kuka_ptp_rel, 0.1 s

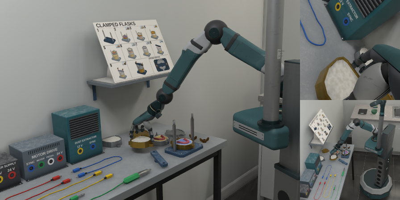R joints -48 47 99 -4 -6, 467 465 64, 5 -3 -100, 61 79 1, 59, tips 14 -3 125, 16 96 126, 6 45 63. Torso joints 699. Base. Camera -972 971 615, 91 -35 -23, -37 -93 -4

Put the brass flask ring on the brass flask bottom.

PTP_REL {A1 0.92, A2 -3.26, A3 3.54, A4 -0.30, A5 0.45}
GRIP(43.9)
